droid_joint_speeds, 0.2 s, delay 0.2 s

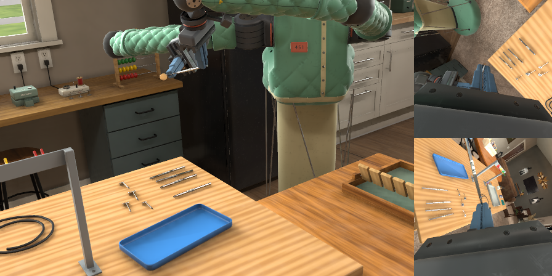R joints 72 83 -65 139 -153 72 6, 683 -438 1097, 92 -21 -33, 23 -40 89, 1. L joints 105 -12 -88 50 123 -109 -44, 759 -330 1141, -41 2 -91, 84 -37 -39, 5. Torso joints 578. Camera 2005 -106 1402, -92 -17 -36, -15 99 -6

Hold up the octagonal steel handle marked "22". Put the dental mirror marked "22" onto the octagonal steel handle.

[0.00, -0.01, 0.00, 0.00, 0.00, 0.01, 0.00, 1.00, 0.00, 0.00, 0.00, 0.00, 0.00, 0.00, 0.00, 1.00, 0.000]
